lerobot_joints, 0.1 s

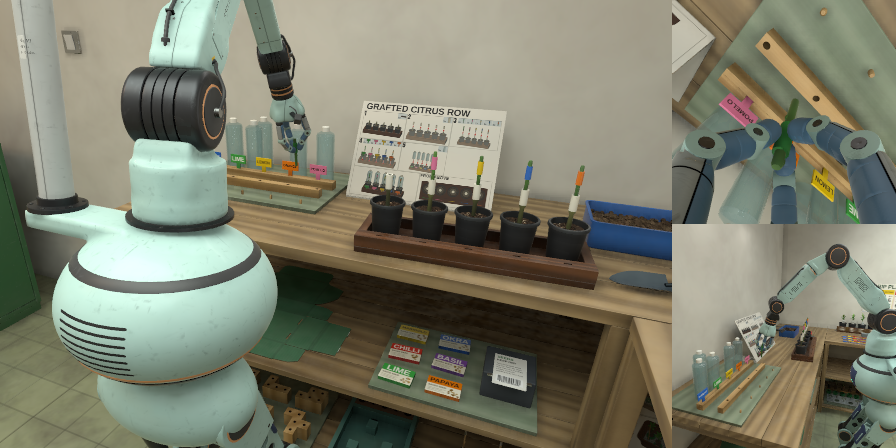R joints -12 33 99 -19 28 -78, 576 93 162, 30 -7 -95, -24 96 -15, 8, tips 0 -11 146, 10 6 147, -11 6 146. Torso joints 306. Base. Camera -594 -481 474, 86 33 -39, 36 -93 2
{"j1.pos": -12.3, "j2.pos": 32.6, "j3.pos": 98.5, "j4.pos": -19.0, "j5.pos": 28.1, "j6.pos": -77.5, "grip.pos": 5, "thumb_x.pos": 0.0, "thumb_y.pos": -11.1, "thumb_z.pos": 146.2, "index_x.pos": 10.5, "index_y.pos": 5.8, "index_z.pos": 146.5, "middle_x.pos": -10.6, "middle_y.pos": 6.3, "middle_z.pos": 146.4, "t1.pos": 305.8, "forward.pos": 0.0, "left.pos": 0.0, "turn_left.pos": 0.0}

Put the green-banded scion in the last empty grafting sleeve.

{"j1.pos": -8.5, "j2.pos": 26.8, "j3.pos": 103.3, "j4.pos": -16.5, "j5.pos": 29.1, "j6.pos": -82.1, "grip.pos": 0, "thumb_x.pos": 0.0, "thumb_y.pos": -2.8, "thumb_z.pos": 141.9, "index_x.pos": -0.4, "index_y.pos": 0.6, "index_z.pos": 140.5, "middle_x.pos": 0.3, "middle_y.pos": -0.1, "middle_z.pos": 140.0, "t1.pos": 305.8, "forward.pos": 0.0, "left.pos": -0.1, "turn_left.pos": 0.0}
